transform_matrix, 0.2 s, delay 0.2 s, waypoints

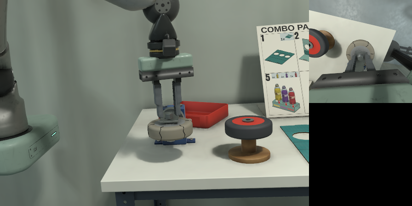R 531 -161 112, 0 0 -100, -96 -29 0, 28. Camera 599 -936 304, -12 97 -22, 99 11 -8
matrix: 0.285 -0.958 -0.002 0.531 -0.958 -0.285 0.001 -0.161 -0.001 0.001 -1.000 0.112; gripper: 0.028

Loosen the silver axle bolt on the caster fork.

matrix: -0.572 -0.820 0.000 0.531 -0.820 0.572 0.001 -0.161 -0.001 0.001 -1.000 0.112
